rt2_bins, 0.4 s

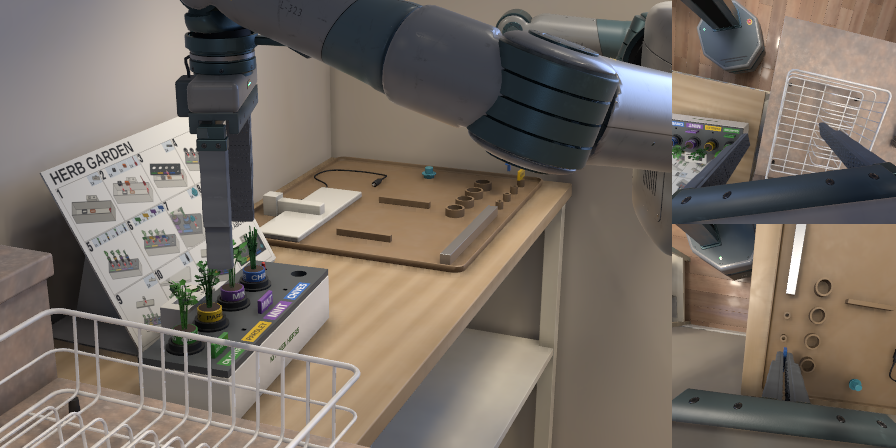R 244 -736 96, 0 -1 -100, 94 -35 1, 5. L 623 398 332, 0 0 -100, 0 100 0, 128. Base. Camera 440 1409 697, 7 -94 -33, -100 -7 -2

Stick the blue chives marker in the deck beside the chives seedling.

0 173 208 139 128 128 130 255 128 128 128 128 128 128 0 128 128 128
